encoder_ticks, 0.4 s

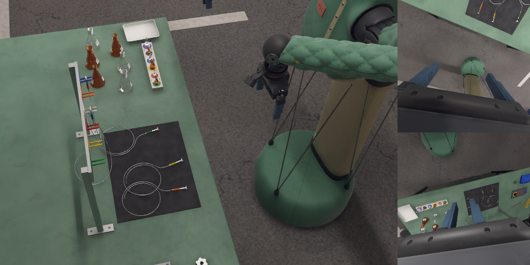R joints 110 50 -86 125 -66 84 -98, 579 -106 495, 1 24 -97, 8 97 24, 28. L joints -14 126 25 129 122 -73 47, 548 335 462, 0 0 -100, 0 -100 0, 110. Torso joints 785. Camera 1118 1197 1631, -23 -56 -80, -94 34 3
3300,2613,1075,3469,1298,3008,931,28,1884,3487,2334,3519,3436,1214,2586,110,785

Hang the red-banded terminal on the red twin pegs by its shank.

3199,2639,1094,3429,1277,2829,914,28,1885,3486,2333,3519,3436,1213,2586,110,785
